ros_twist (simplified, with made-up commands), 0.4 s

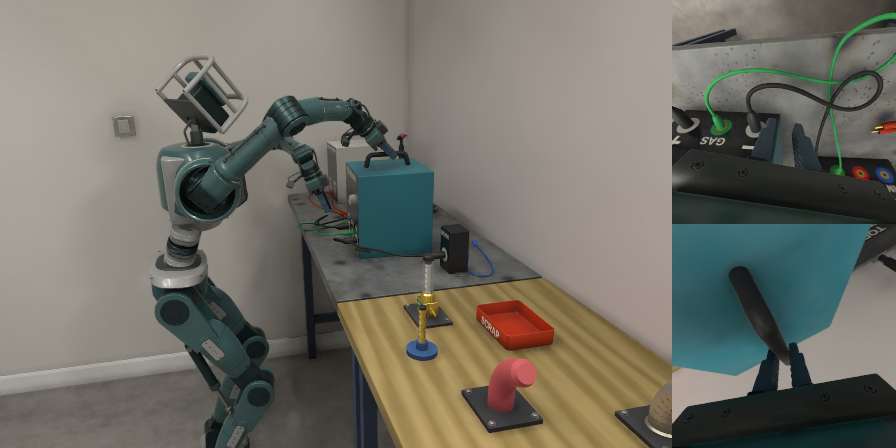R 637 -73 1191, 70 14 -70, 10 95 29, 16. L 447 84 983, 36 -12 -92, 32 95 0, 24. Base. Camera 93 -1645 1487, 21 93 -30, 97 -23 -3

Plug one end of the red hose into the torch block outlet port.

right_twist: {linear: {x: 0.000, y: 0.000, z: 0.000}, angular: {x: 0.00, y: 0.00, z: 0.00}}
right_gripper: {position: 0.000}
left_twist: {linear: {x: 0.044, y: 0.189, z: -0.024}, angular: {x: -0.04, y: -0.03, z: -0.69}}
left_gripper: {position: 0.024}
cmd_vel: {linear: {x: 0.000, y: 0.000}, angular: {z: 0.000}}
